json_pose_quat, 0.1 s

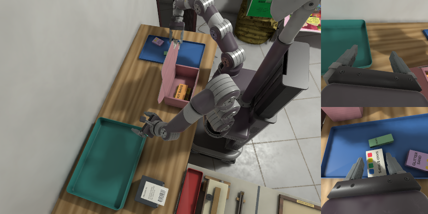R 440 -347 43, -9 73 -68, 99 12 0, 65. L 428 312 172, 78 -21 -59, -27 -96 -2, 94. Base. Camera 143 567 1056, 22 -37 -90, -95 -31 -11
{"right": {"position": [0.440, -0.347, 0.043], "rotation": [0.303, -0.606, -0.686, -0.265], "gripper": 0.065}, "left": {"position": [0.428, 0.312, 0.172], "rotation": [0.053, 0.881, -0.127, 0.452], "gripper": 0.094}, "base": [0.000, 0.000, 0.000]}

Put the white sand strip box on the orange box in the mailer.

{"right": {"position": [0.439, -0.343, 0.026], "rotation": [0.302, -0.607, -0.686, -0.265]}}
